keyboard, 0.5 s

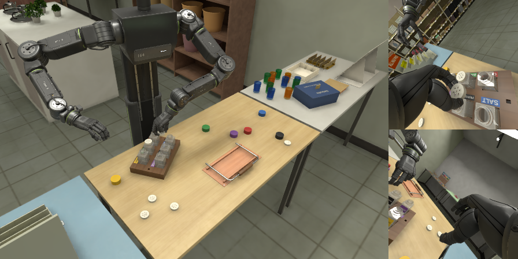R -368 718 861, 47 87 -18, 81 -50 -30, 55, tips 13 6 105, 18 73 106, 3 73 105, -10 73 102, -23 75 92. L -143 818 1028, 1 100 0, 89 -1 46, 28, tips 12 -18 104, 21 -60 105, 6 -58 105, -9 -36 47, -18 -35 43. Base. Camera 970, 1 61 79, 100 -2 0

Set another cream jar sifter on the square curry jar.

L> a62 f5 s64 q1 x15 thumb 0 3 1 middle 0 -1 0
